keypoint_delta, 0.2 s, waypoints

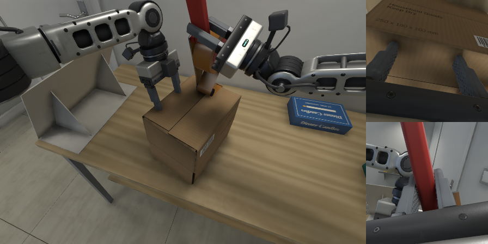R 28 142 397, -84 -31 44, 53 -42 74, 22. L -43 343 400, 19 97 -13, 58 0 81, 80. Base. Head 0 49. Camera 560, 0 75 66, 100 0 0

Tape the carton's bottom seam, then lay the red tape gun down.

R475506467508494513484509480 L500511500498499496502500504 B500500500
